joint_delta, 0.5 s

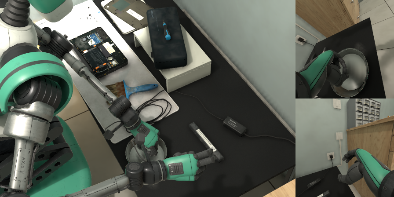R joints -28 41 31 123 124 12 -29, 515 -442 258, 77 27 -58, 59 -66 47, 50, tips 15 15 124, 24 79 125, 6 79 125, -10 41 66, -22 39 59. L joints 58 -4 -79 73 14 -47 21, 430 -233 28, 0 0 -100, -51 86 0, 0, tips 17 -40 106, 20 -51 108, 6 -44 68, -10 -41 61, -21 -40 55. Torso joints 7. Camera 126 -988 1412, 24 56 -79, 88 -47 -6

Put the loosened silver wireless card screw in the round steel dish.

R499500501501501500500500t500500500i500500500m500500500r500500500l500500500 L524501467488512516531500t501496498i501503498m500500500r500500500l500501500
